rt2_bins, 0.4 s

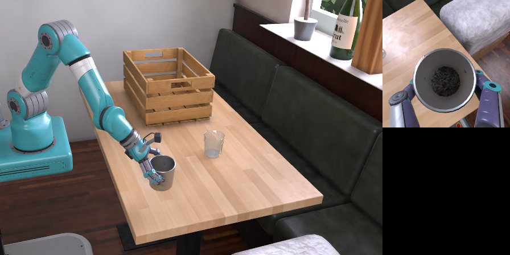R 409 -335 886, 62 -25 -74, -48 -87 -11, 68, tips 0 -44 122, 10 38 123, -10 39 123. Camera 76 -1326 1600, 34 81 -47, 93 -36 6

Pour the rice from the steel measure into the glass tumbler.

0 155 155 141 153 131 122 127 128 128 128 128 128 128 128 128 128
